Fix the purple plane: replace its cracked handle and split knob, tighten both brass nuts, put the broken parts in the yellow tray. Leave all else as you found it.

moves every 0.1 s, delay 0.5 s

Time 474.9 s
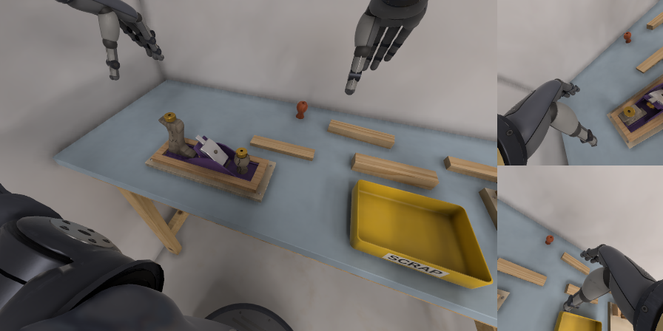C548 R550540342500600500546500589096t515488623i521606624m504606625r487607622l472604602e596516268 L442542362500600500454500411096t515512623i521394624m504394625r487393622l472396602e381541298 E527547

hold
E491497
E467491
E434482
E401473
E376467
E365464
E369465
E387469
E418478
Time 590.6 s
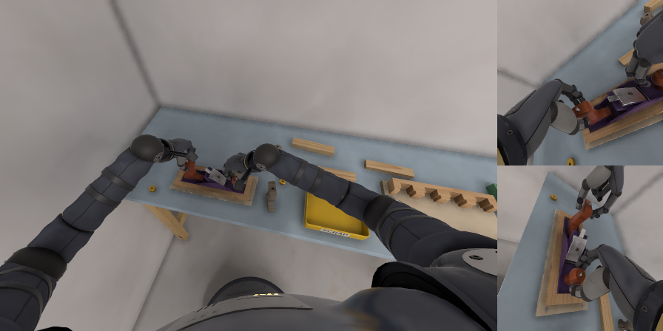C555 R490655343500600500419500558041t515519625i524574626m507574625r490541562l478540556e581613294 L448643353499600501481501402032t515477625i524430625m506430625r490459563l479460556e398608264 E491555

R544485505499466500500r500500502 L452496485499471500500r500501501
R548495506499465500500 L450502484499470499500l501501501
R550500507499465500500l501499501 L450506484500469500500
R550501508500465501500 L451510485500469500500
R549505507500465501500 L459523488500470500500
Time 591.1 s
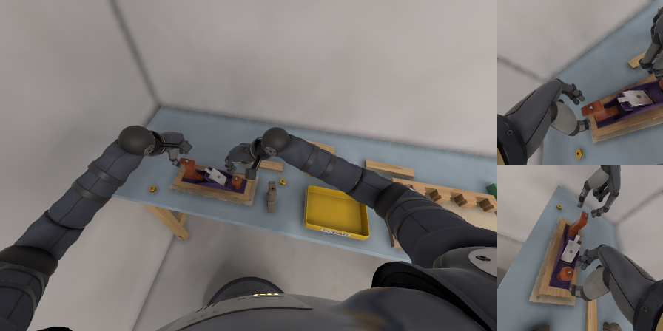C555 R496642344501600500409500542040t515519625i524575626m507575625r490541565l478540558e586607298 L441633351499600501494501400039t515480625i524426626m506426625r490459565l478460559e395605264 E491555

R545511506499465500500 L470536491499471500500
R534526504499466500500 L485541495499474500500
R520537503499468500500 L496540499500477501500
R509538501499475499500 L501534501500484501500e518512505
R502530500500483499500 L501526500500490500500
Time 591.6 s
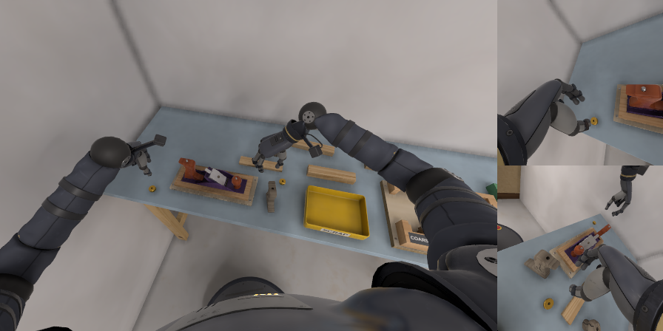C555 R521640348500600501402500479040t515520625i524575626m507575625r490541566l479539560e599594300 L415636343500600500549500413039t515480625i524426626m506426625r490460566l479461560e389606253 E491555

R500516499501491499500 L499513500500495500500
L500504499
R501500500500500500500
hold
hold
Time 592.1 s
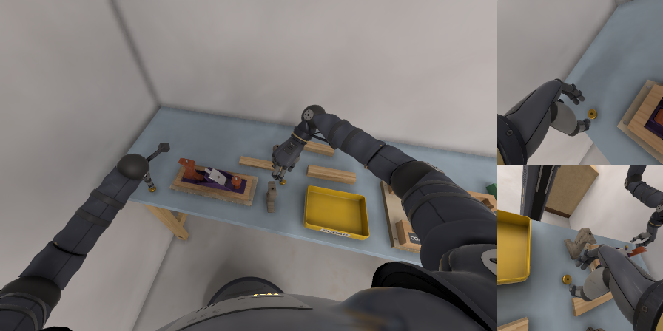C555 R534655349500600499428499431040t515520625i524575626m507575625r490541566l479539560e593595304 L409655341500600500580500439039t515480625i524426626m506426625r490460566l479461560e397614251 E491555

hold
hold
hold
R499511500 L500511500
R499522500t500505500i500494500m500496500 L500522500t500495500i500505500m500504500
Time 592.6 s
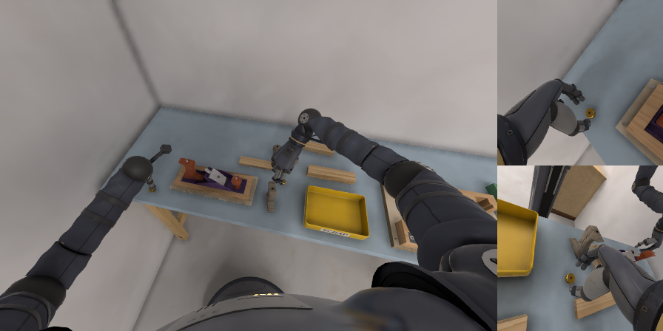C555 R534658349500600500431500428040t515520625i524575626m507575625r490541566l479539560e590596306 L409658341500600500581500442039t515480625i524426626m506426625r490460566l479461560e398615252 E491555

R499522500t500506500i500493500m500495500 L500523500m500505500
R500516500i500493499 L500516500t500495500i500505500
R500509499t500505499i500493499m500495500 L500508499t500495500i500506500m500505500
Rt500505500i500494500m500495500 Lt500495500i500505500m500505500
Rm500495500 L500500500t500495500i500506500m500505500
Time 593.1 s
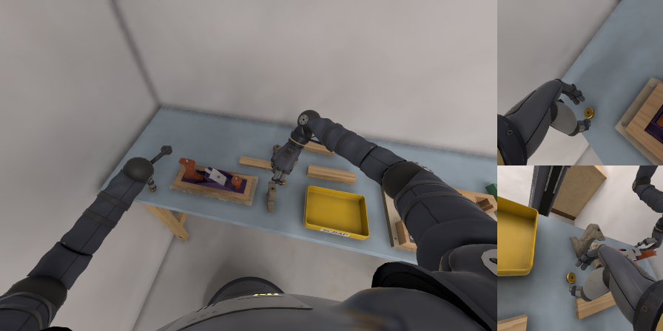C555 R534661349500600500431500428040t515520625i524574626m507574625r490541566l479539560e589596306 L409661341500600500581500442039t515480625i524426626m506426625r490460566l479461560e399615252 E491555

Rt500504500i500495500m500495500 Lt500495500i500506500m500505500
Rt500500499i500499500m500495500 Lt500500499i500501500m500505500
Rm500495500 Lm500505500
Rt500503499i499497499m500500499 Lt501494498i499504498m500501499
Rt500510499i499495499m500499499r500500498l500500499 Lt501488497i499506498m500501498r500500498l500500498
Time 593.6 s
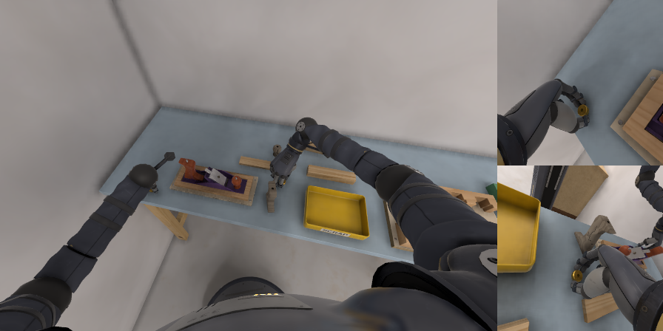C555 R534667349500600500431500428022t515528624i524564626m507566625r490541566l479539560e586599305 L409667341500600500581500442023t515472625i524435626m506434625r490460566l479461560e401617250 E491555

R500498500t501513498i499494499m499498499r500500497l500500497 L501497500t501489498i500505499m500500499r500500497l501500497
R500486500t501511498m499497499l501500497 L501485500t501490498m500503499
R499472500i499493498m500495498r500500497 L503469501i499506499r500500497l501500497
R499458500r500500497l501501497 L511457503t501491498m500505498r500500497e497493513
R496451499t501510497m500495498 L523451506l500500498e503493521
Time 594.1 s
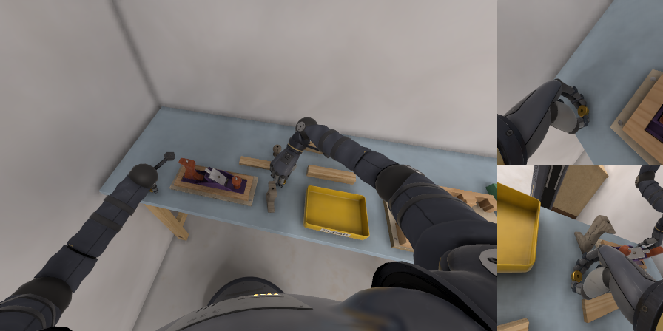C555 R534667349500600500431500428020t515527624i524562626m507562625r490541566l479539560e586599305 L409667341500600500581500442019t515472624i524438625m506437625r490460566l479461560e401617250 E491555

R482454498t502512497i499492497r500500497 L535454510t501489498i499507498r500500497l500500498e514496529
R467464495t502513496m499494498r500500497l500500498 L544462513t501487497i499508497m499505498l500500498e523498534
R454478494t502514496l500500498 L548466515r500499497l500499498
R447490493r499501497l500500498 L547467515t502487496m500506498l500499498
R445495492l500501498e467502512 L542471513
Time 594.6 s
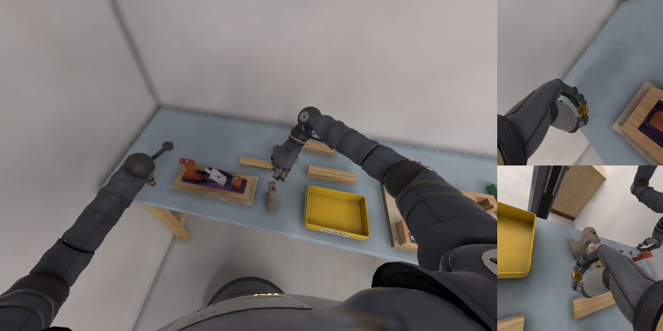C555 R533653349500600500431500428018t515529625i524562626m507563625r491540562l479539555e590596306 L413652342500600500581500442018t515470624i524438626m507436625r491460561l479461555e400615253 E491555

R447496492e466500511 L537477510r499499499l500499499
R453497493 L528487507
R460500494r500501499l500501499 L519497505
R472505496 L510501503r500499499l500499499
R483508497
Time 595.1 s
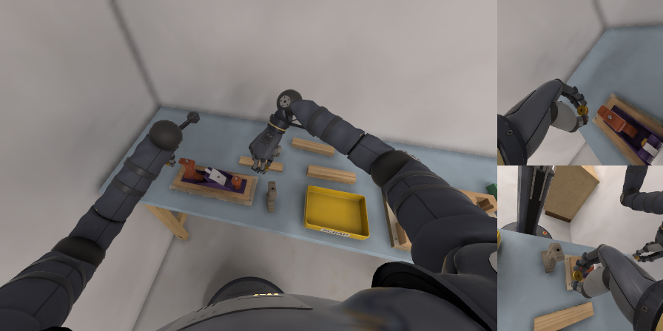C555 R512639346500600500431500428017t515529624i524561626m506562625r490541558l479540552e583593311 L436632349500600500581500442017t514470624i524438625m506437625r491460558l479460552e412613271 E491555

R493506498
R498502499 L500500499r500498499
hold
hold
hold
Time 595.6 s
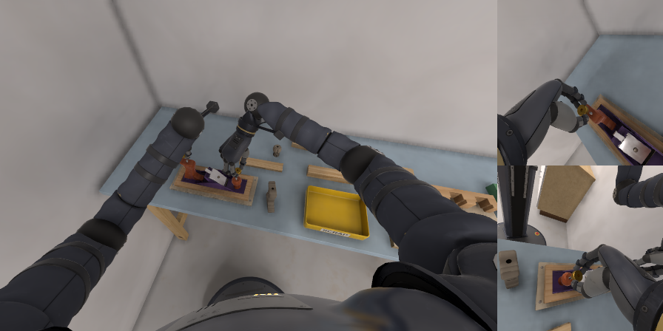C555 R491640343500600500431500428017t515529624i524561626m506562625r490542556l478542551e566594315 L448628353500600500581500442017t515470624i524438625m507437625r490458557l478459551e422611279 E491555

R501506500499500500500 L500506500501500500500
R502512500 L501512499
R501513500499500500500 L501513499501500500500
R500509500 L501509500
R500506499 L500506500
R500505499 L500504500t503487497
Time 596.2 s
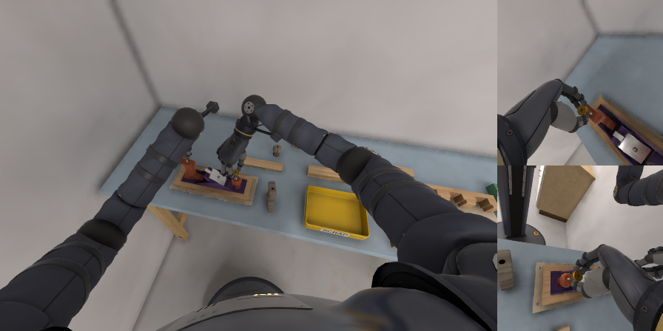C555 R490641343500600500431500428017t515529624i524561626m506562625r490542556l478542551e565595315 L448628352500600500581500442017t515470624i524438625m507437625r490457556l478458551e422611279 E491555

R500504500 L500504499
R500503500i498491498r500501499 L500504499
R500502500
hold
hold
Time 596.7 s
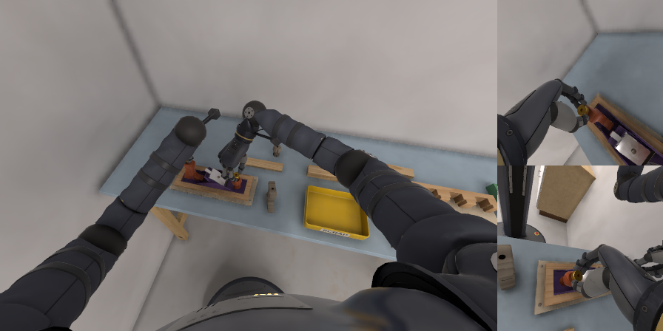C555 R490646343500600498431499428017t515529624i524561626m506562625r490542556l478542551e564596314 L448633352500600501581501442017t515470624i524438625m507437625r490457556l478458551e422613277 E491555

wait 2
R500500500500523500500 L500500500500523500500e477498491
R500501500500545500500 L500500500500545500500
R501500499500554500500 L500500498500554500500
R501500500500555500500 L500500499500555499500e452484480
R500501500500554501500e525521471 L500500499500554499500
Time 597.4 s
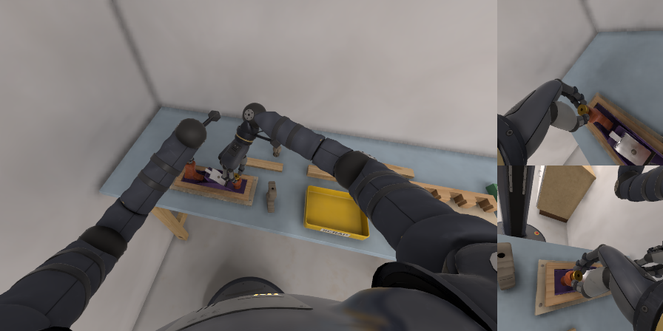C555 R490648343500600498431499428017t515529624i524561626m506562625r490543556l478542551e563597314 L448635352500600501581501442017t516470625i525438625m507437625r490457556l478458551e422614276 E491555

R500501500501553501500e511527468 L500500499500552499500t499488497i498509498
R500500500501551500500 L500500499500551499500
R500500500500550500500 L500500499500551499500
R500501500500550500500 L500500499500550499500
R500501500501550500500t504513496i498491496 L499500500500549499500
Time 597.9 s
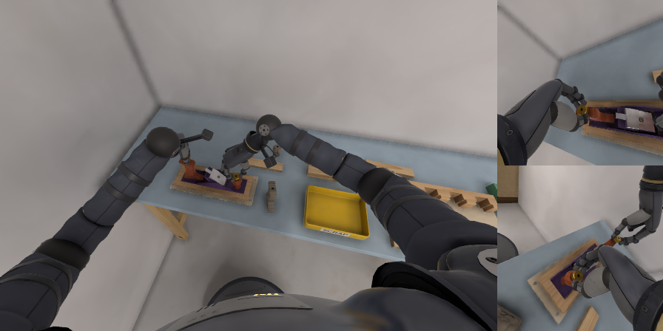C555 R490648343500600498400500492017t514530624i524561626m506562625r490543556l478542551e579603305 L448635352501600500522500402017t517469625i524438625m507437625r490457556l478458551e403609268 E491555

R500500500500551499500 L499500500500551499500
R500501500500553499500e452516486 L499500500500553500500
R500501500500543499500t501507499i499495499m500498499 L500500500500543499500t501494499i499504499m500503499
R500500500500523499500t499500500i500500501m500501500 L500500500500523499500t500501500i500499500m500501500
R500500500500496499500t499499500i500502500m500502500 L500500500500496500500t500501500i500498500m500498500
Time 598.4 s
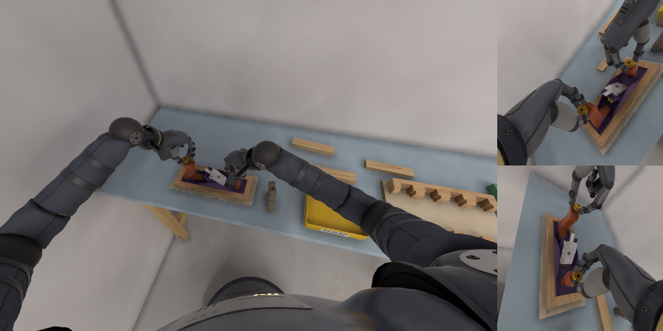C555 R490648343498600500435499576017t514529624i524561626m506562625r490543556l478542551e577617290 L448635352501600499433500425017t515470625i524438626m507436625r490457556l478458551e390598268 E491555

R500500500500468499500t500498500i500503500m500503500 L500500500500468502500t500502500i500497500m500497500
R500500499500451499500t500497500i500504500m500504500e547484518 L500500499500451502500t500503500i500496500m500496500
R501499499500446499500t500494500i500509500m500507500r500499502l500499501 L501499499501447501500t500507500i500492500m500493500r500501502l500501501e493524468
R501499500499446499500t501496500r500498506l500498505 L502499500501447500500t500505499i499493499m500493499r500504504l501502505e513539472
R500500500499446500500t501499500i500505500r500499504l500499504 L501500501501446500500i499496500m500497500r500501505l500501504e521537480
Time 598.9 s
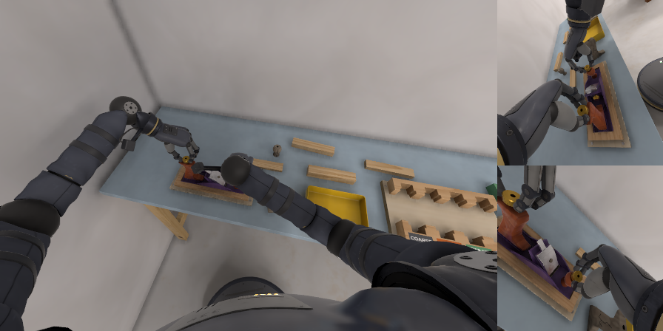C555 R490648343498600502507499600019t514528625i524561626m506562625r490543556l478542551e559625282 L448635352501600498400501493018t515471625i524438626m507436625r490457556l478458551e397592281 E491555

R500499500499445500500r500499503l501498504 L500500502501445501500i500500499m500501500r500501503l501502504
R501498501499446500500r500499505l501499504e505473527 L500499501501446501500i500501500r500499505l500501504
R501499501499447501500l501499504 L500499501500447500500l501501504
R499499500499446501500r500500504 L500500500500446500500
R499499500499445501500t500506500i499493500m501496501r500500502l500500502 L500500500500445501500t500496500i500505500m500505500r500501503l500500502
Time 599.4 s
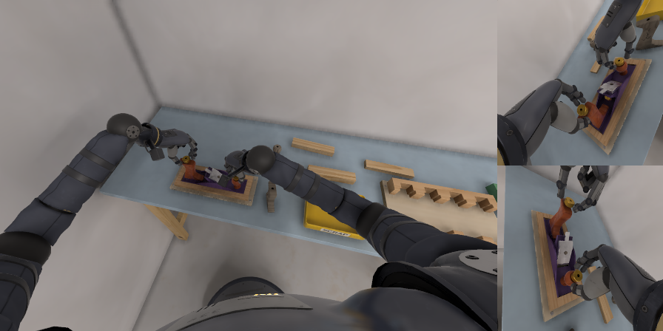C555 R490648343500600501433500574032t514522625i524569626m506569625r490541558l478541552e578615292 L448635352500600499436499423033t515477625i524429626m507428625r490458557l478459552e394602268 E491555

R499499500499444501500 L501501500499444501500
R499499500500453501500i500493499m500495500 L501500500499453501500i500505500m500505500
R499498500500474500500t500505500i500493500m500494500 L501500499499474501500t500497500i500505500m500505500
Rt500505500i500498500m500494500 L501499499t500497500i500505500m500505500
Rt500499500m500495500 Lt500497500i500505500m500505500
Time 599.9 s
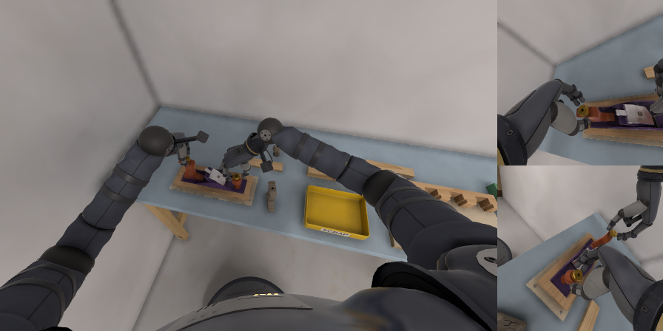C555 R490648343501600500401501484033t515523625i524571626m506570625r490540565l479539559e578602306 L447634353501600500530500405033t515477624i524429625m507429625r490459564l479461559e410614267 E491555

Rt500504499i499495499m500498499 Lt500501500i500501500m500501500
Rt501510497i499493498m500497498r500501498l500501498 Lt500496499i499503499m500503499r500500499l501500499
R501500500500501500500t501512497r500500497l501500497 L501500499500502500500t501491498i499505498m499505498r500500497l501499498
R501500500500518500500t501512497i499493498m500495498l501501497 L501500499500518500500t501487497i499507498m499506497l501500497
R501500500500540500500r500500497l501501497 L500500500500539500500t501489497i499507498r500500497e463498484
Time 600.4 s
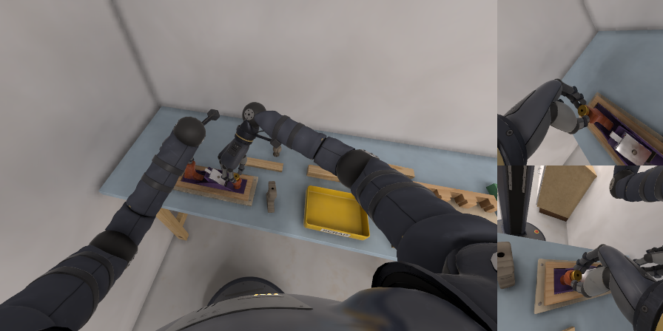C555 R490647343500600500431500428020t515529625i524564627m506564626r490540566l479539560e564596314 L447634352501600500581500442021t515473624i524437626m507437625r490460566l478461560e427616274 E491555

R501500500500552500500i499492498r500500497 L500500499500551500500t500488497i499508498m500507497r500500497l500500497
R501500500500554500500t502512497m499494498l500500498 L500500499500554500500
R500500499501553500500t503514496i499491497m499493497r500500497l500500498e525521472 L500500499500554500500r500500497l501499498
R500500499501553500500i498491497l500500498e511527468 L500500499500553499500t499489497r499500497l501499498
R500500500500553501500r500501497l500501498 L500500499500553499500
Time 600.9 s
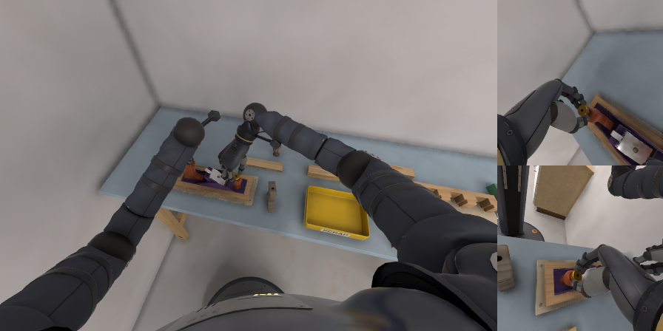C555 R490647343500600500424500435018t515530624i524563626m507563626r490540563l479539557e567597312 L448634352500600500574500433018t515471624i524438625m506438625r490460564l479461558e425616273 E491555

R500500500500554500500t504514496l500501498 L500500499500554499500r500499497l500500498
R500500500501555500500 L500500499500554499500
R500500500501555500500r499501499l500501499 L500500500500554499500r500499498l500499498
R500500500501555499500 L499500500500555499500
R500500500500554499500t503513496m500495498e451516488 L500500500500554499500t500490497i499506498m500506498r499499499
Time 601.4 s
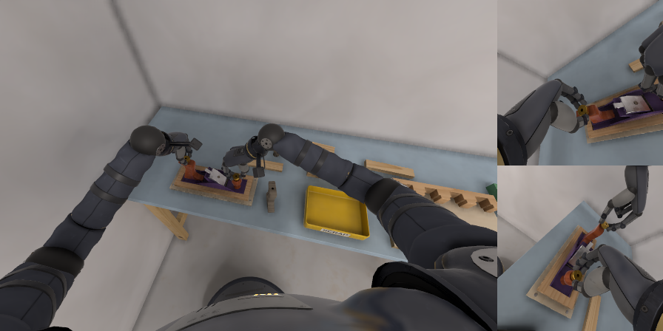C555 R490648343501600500404501527017t514530624i525562626m506562625r491540559l479540554e582608299 L448635352499600499487499401017t515470624i524438626m506438625r490460560l479460554e401610265 E491555

R500500500500540499500t501506499i499496499m500498499 L500500500500540499500t500495499i499503499m500503499
R500500500500519499500t500499500i500501500m500501500r501499500l500499500 L500499500500519500500t500501500i500499500m500499500r500500501l500501501
R500500500500490499500t500499500i500502500m500502500 L500500500500490501500t500502500i500498500m500498500
R500500500500463499500t501498500i500504500m500503500 L500500500500463501500t500503500i500497500m500497500
R500500499500449499500t501497500i500504500m500504500e547483517 L500500500500449500500t500503500i500496500m500496500e485518467
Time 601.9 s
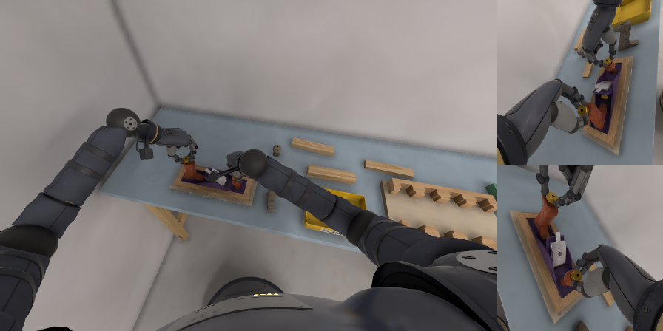C555 R490648343499600500471500596017t514530624i524562626m506562625r490542557l478542551e568622286 L447635353499600500409499458017t515471624i524439626m506438625r490459557l479459551e396599273 E491555

R500500499500446500500t500494500i500508500m500506500r500500503l500500501 L500499500501447500500t500504500i500493500m500493500r500500502l500500502
R500500500500447501500t500496499i500506499m500505500r500499504l501499505 L501500500501448500500m500495500r500501504l501502503
R500500500500447501500 L501500500500448499500l501501505
R500499500499447501500t501500500i500501500r499500505l500499503 L501500500500447499500i500499500
R501499501499447501500l500500502 L500500500500447500500r500500502l500500503
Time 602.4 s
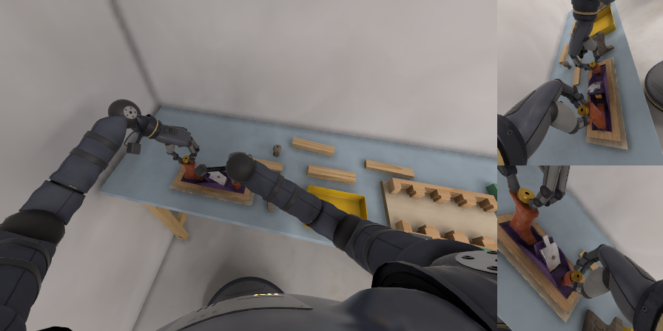C555 R490648343500600500482500598022t514527625i524564626m506564625r491541557l478541551e565622286 L448635352499600499405499468022t515473624i524436626m506435626r490459557l478460552e397598276 E491555

R500499501500447501500i499499500r499501503l500500502 L500500501500447501500r500500502
R500499501500447501500r500500502 L500500501500447501500r500500502l500500502
R499499500499447500500t500506500i500494500m500495500r500500502l501499502 L501500500500447500500t500496501i500506500m500505500r500500503
R499499500499446500500i500496500 L500501500499446500500
R499499500499453501500i500496500 L500501500499453501500t500495500i500507500m500505500
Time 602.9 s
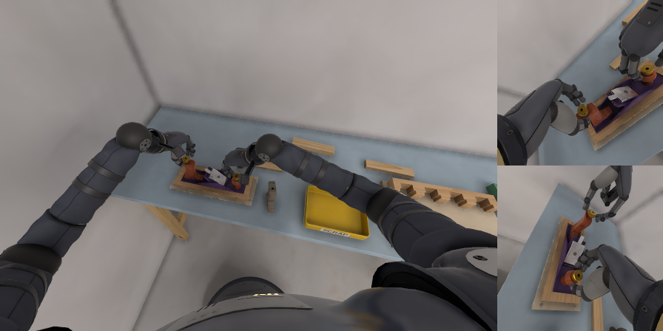C555 R490648343501600500408501540033t515522624i524571625m506570625r491540561l479540556e582608299 L447635352500600500473500404032t515477624i524429626m506430626r490460561l479461557e397607265 E491555

R499499500500474501500t500505500i500495500m500495500l500500501 L501500499499474501500t500494500i500507500m500506500
R500499499500492500500t500504500m500495500 Lt500499500i500506500m500505500
Rt500505500i500499500 Li500507500m500506500
R500500499t500504499i499498499m500499499 Lt500495499i499504499m500502499
R500501500500509499500t501509497i499497499m500498498r500500498l500501498 L501500499499509500500t501490497i498505498m500503498r500500499l500500499
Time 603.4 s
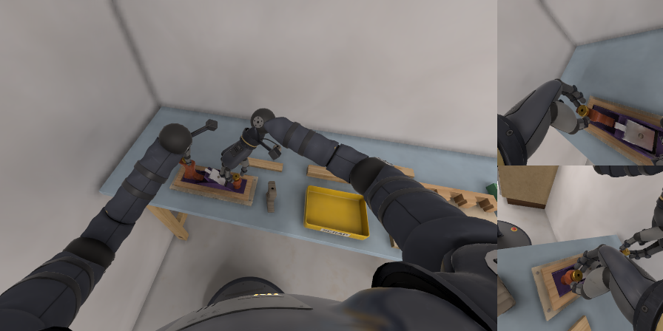C555 R490648343501600500416501446025t515527625i524567625m506567625r490540566l479539559e570598312 L447635353501600501566500425026t515474625i524433626m506433626r490460565l479461559e419615272 E491555

R501501500500530499500t501510497i499496499m500497498r500500497l501500497 L501500499499529500500t501484496i498507497m500505497r500500497l501500497
R501500499501546500500t501510497i500495499m500495499l501500497 L501500499500546500500t501485496
R500500499501552501500t502510497i499494498r500500497l501501497 L500500499500552500500i499508497r500500497e453491480
R500500499500553501500t503512497i499493498m500493498r500500497l501500498 L500500499500553500500r500500497l501500497
R500500499500552501500t503513496l500500498e518525471 L500500500500553500500t500487496m500506497
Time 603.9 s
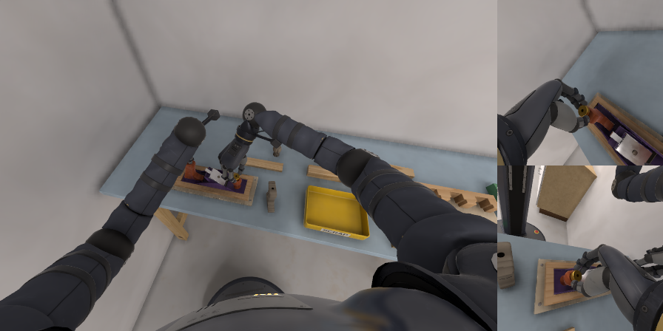C555 R490647343500600500431500428019t515529625i524564625m506563626r490540566l479539560e565596314 L447635353500600501581500442019t515473625i525439627m506438626r490460566l479461559e425615275 E491555

R500500499500552500500r500500497l500500498 L500500499500553499500r500500497
R500500499500554500500l500500498e494529470 L500499499500553499500m500506498r500500497l500500498
R499500500501554500500r500501497l500501498 L500499500500553499500
R499500500501554500500 L500500500500553499500
R499500500501553500500 L499500500500553499500r499499499l500499499
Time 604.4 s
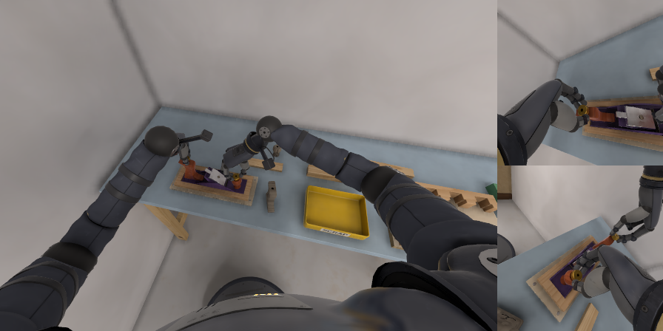C555 R490648343501600500400501496017t514531624i524563625m506563625r490540562l479540555e581602305 L447635353499600499518499402017t516470625i525439626m506438625r490460562l479461556e406612267 E491555

R499500500500554499500t504513497r500501498l500501499e455520484 L500500500500553499500
R499500500500552499500t503510498i499495499m500496498r500501499e454512492 L500499500500551499500t500490497i498506498m500505498
R499499500501534499500t501503499i500498499m500499499r499500500 L500499500500534499500t500497499i499502499m500502499r501500500
R500499500501511499500t499500500i500501500m500501500r500499501l500499501 L500499500500511500500t500501500i500499500m500499500l500501501
R500500500500482500500t500499499i500503500m500503500 L500499500500481501500t500502500i500498500m500497500
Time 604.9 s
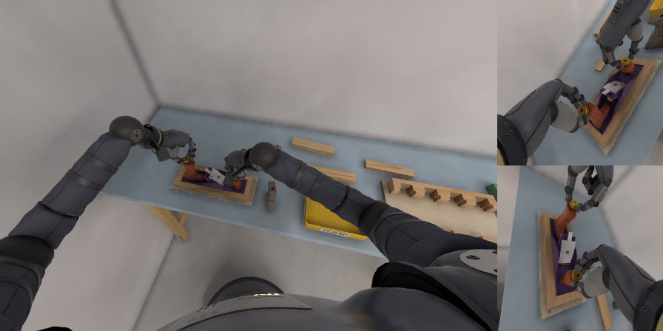C555 R490648343500600499441500581017t514530624i524563625m506562625r490541558l479540553e576617290 L447635353499600500428499431017t515470624i525439626m506438625r491460558l479461553e393601269 E491555

R500500500500458500500t500498499i500504500m500504500 L500500500500457500500t500503500i500497500m500496500r500501500
R500499500500448500500t500496500i500505500m500504500 L500500499500448500500t500504500i500496500m500496500e485516468
R500499500500446500500t501495500i500505500m500506500r500500502l500500502 L501499500500448500500t500504500i500492500m500494500r499501502l500500502e499524472
R500500501500446501500r500501505 L501500501500447500500i500494500m500496500r499499505e510527478
R501500501500445501500t501498500l501499505 L501501500500445500500i499497500l500499504
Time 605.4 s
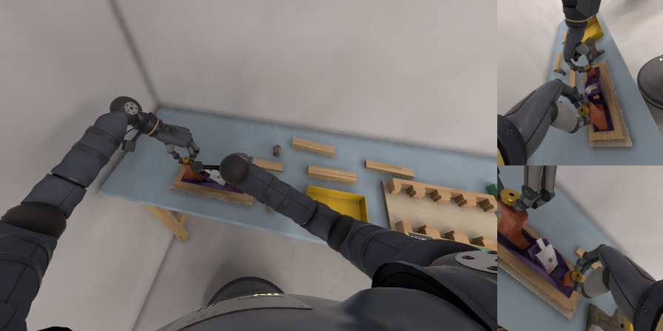C555 R490648343500600500506500600019t514529624i524563625m506563625r490541557l478541552e559623285 L448635352500600500400500492019t516472624i524438626m506437625r491460558l479460552e399595280 E491555

R501499501500447501500r500500503 L500500500501446500500r500500504l500500503
R500499501499449501500r500500502l501499504 L500500500501448500500r500500502l501500504
R500499500499449500500r500500502 L500500500500449500500r500500502
R499499500500448501500r500499503l500500502 L500500501499448500500t500499500i500502500m500501500r500500503
R500499501500446501500t500504500i500496500m500496500 L500501500499447501500t500495500i500506500m500505500r500500502l500500501
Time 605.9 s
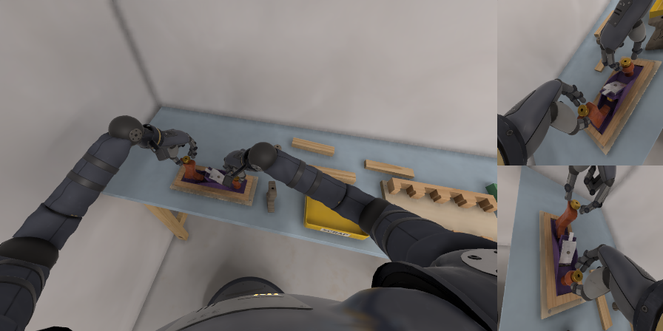C555 R490648343501600500426501567031t515523624i524570625m506570625r490541560l478540554e579613294 L448635352499600499444499417031t515476624i524430626m506430625r490461560l478461554e396605266 E491555

R500499501499445500500 L501500500499446501500
R499499500499459500500t500504500i500496500m500496500 L502500499499459501500t500495500i500506500m500505500
R499499499500481501500t500503500i500496500m500496500 L501500499499481501500t500501500i500506500m500506500
R500499499500496500500t500503500i500496500m500496500 L500500499i500506500m500505500
Rt500503500i500496500m500496500 Lt500501500m500506500
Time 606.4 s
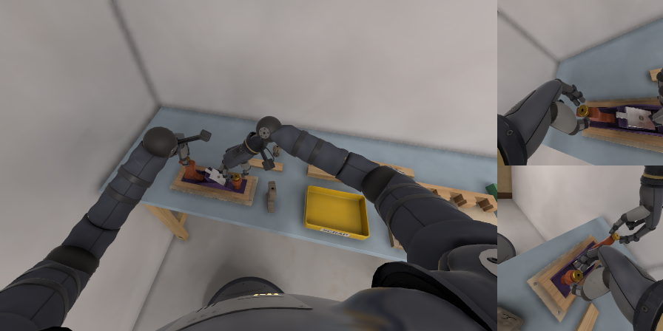C555 R490648343501600500403501477033t515523624i524570625m506571625r490541565l479539559e578601308 L447635353501600500537500407032t515477624i523430626m506430625r490460565l479461559e412615268 E491555

Rt500503500i500495500m500495500 Lt500497500i500503499m500501499
Rt500501500i499500500m501500500 L502501499499501500500t500492499i499505498m500503498r500500499l500500499
R500500500500502500500t500505499i499498499m500498499r500500499l500500499 L502501499499503500500t501488497i499507497m499505497r500500497l501500497
R501501500500516500500t501510497i499496498m500496498r500500497l500500497 L501500499500516500500t501487496i498508497m499507497
R501501500500535500500t501513496i499494498m499494497l501500497 L501500499500535500500t501489497i498509497r500500497e466499486
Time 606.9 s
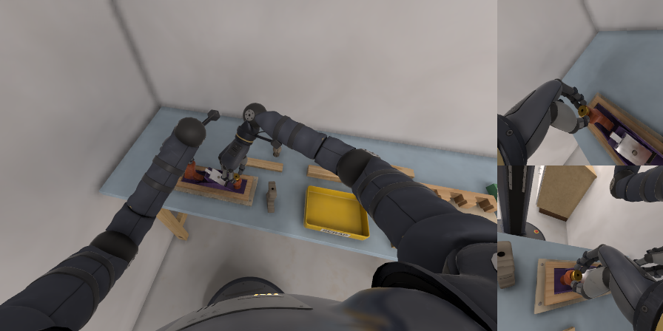C555 R490648343500600500431500428021t515528624i524565625m506565625r490540566l479539560e565596314 L447635352500600500581500442021t515474624i524438626m506437626r490460566l479461560e427616274 E491555

R500500499501547500500t501511497r500500497 L500500499500547500500r500500497l501500497
R500500499501551500500t502511497i499493498m500494498r500500497l501501497 L500500499500551500500
R500500499500552500500e525521473 L500500499500552499500t500489497r500500497
R500500500500552501500r500500497e513527470 L500500499500552499500r500500497l500500498
R500500500500553501500r500500497l500500498 L500500499500553500500
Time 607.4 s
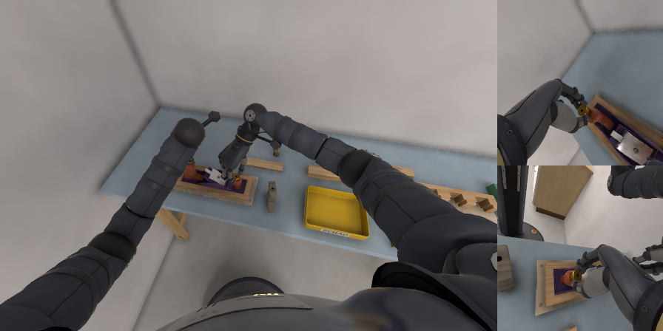C555 R490648343500600500424500435019t515529624i524563625m506563625r490540565l479539559e567597313 L447635352500600500575500434017t515471624i524439626m506438625r490460563l479461557e425617273 E491555

R500500499500553500500 L500500499500554500500
R499500500500554500500r499501498l500500498 L500500499499554499500t499489497r500499498l500499498
R499500500500555500500 L499500499499554499500
R500500500500555499500 L499500499500555499500
R500500500500555499500t502512497r500501499l500501499e451518485 L499500500500555499500r499499499l500499499
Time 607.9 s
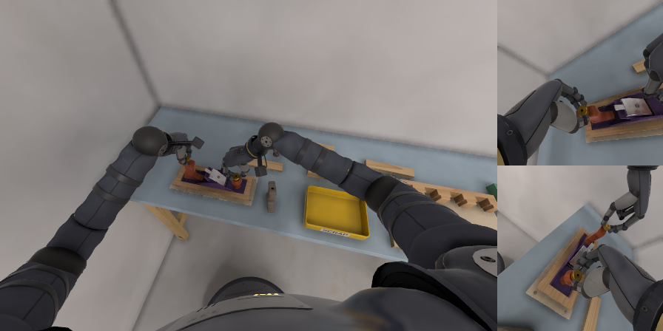C555 R490648343500600500402500521017t515530624i524563625m506563625r491540560l479540555e582607300 L448635353499600500493500400017t516471624i524439626m506439625r491460560l479461554e402611265 E491555

R499500500500546499500t501507498i499497499m500497499 L499500500500545499500t500494499i499504499m500503499r500499500
R499500500500526499500t500501500i500499500m500499500r500499500l500500501 L499499500500526499500t500499500i500501500m500501500r500500501l500500501
R500500500500499499500t500499500i500502500m500502500r500499501l500499501 L500500500499499500500t500501500i500499500m500499500r500501501l500501501
R500500500500470499500t501498500i500503500m500503500e529491511 L500500500499470501500t500503500i500498500m500497500
R500500499500452499500t501497500i500505500m500505500 L499500500500452501500t500503500i500496500m500496500e485516469
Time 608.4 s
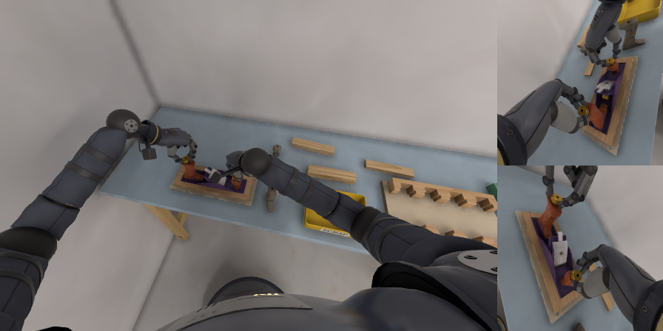C555 R490648343499600500465500594018t515530624i524563625m506562625r490540558l479540552e570620288 L448635352499600500412499453017t515471624i524439626m505439625r491460557l479460552e395599272 E491555

R500500499500447499500t500496500i500505500m500506500r500500501l501500501 L500500500500448500500t500505500i500492500m500493500r500500501l501500501
R500500499499447500500i500504500m500505500r500500502l501499504 L501500500501448499500t500503500i500492499m500494500r500500502l501501504
R500501500499447500500t500498500i500503500r500501505 L501500500501448499500i500495499m501496500r500499505l500501503
R501500501499447501500r500500504l500500502 L500500500500448500500i500499500r500500504
R501500501499448501500r500499503l500500502 L500500501500448500500r500501503l500499503
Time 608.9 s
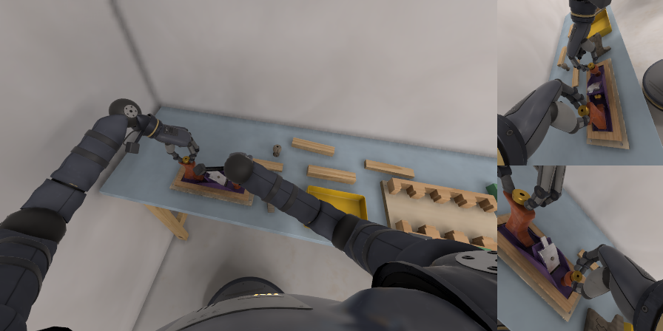C555 R490648343500600500487500599022t515527624i524564625m506564625r490540558l478540553e565622286 L448635352499600500404499473021t515473624i524437626m505437625r490460558l478460552e397597276 E491555

R501500501499449501500r500500502l500500502 L500500501500449500500r500500502l500500503
R500499501499449501500r500500502 L500500500500448500500r500500502l500499503
R499499500499448501500t500503500i500498500m500497500r500501503l500500502 L500500500499447501500t500497500i500504500m500504500r500499503l501500502
R499499500500446500500t500505500i500496500m500495500 L500501500499446501500t500495500i500506500m500505500
R499499500500448500500 L501501500499448501500i500506500m500505500
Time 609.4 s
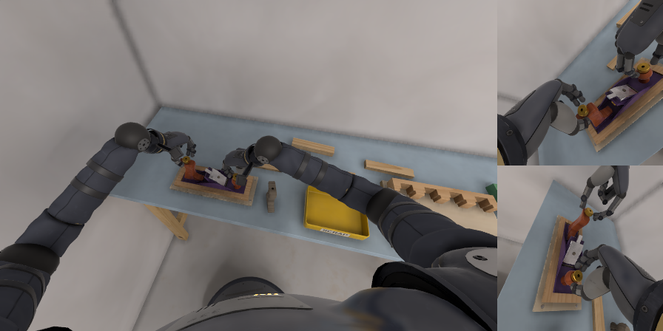C555 R490648343501600500411501545031t515523624i524570625m506570625r490540562l479539556e583609298 L448635352500600500467500406033t515477624i524429625m506430625r490460562l478461555e396606265 E491555

R499499500499465500500t500504500i500496500m500495500 L501500500499466501500t500496500i500506500m500506500
Rt500504500i500496500m500495500 L501500499499487501500t500496500i500506500m500506500
R500500499500498500500i500496500m500498500 Lt500501500i500506500m500506500
Rt500499500i500496500m500501500 Lt500499500i500503500m500502500
R501500500500503500500t500501500i499500500m500499500 L501500499499502500500t500495499i499504499m500503498
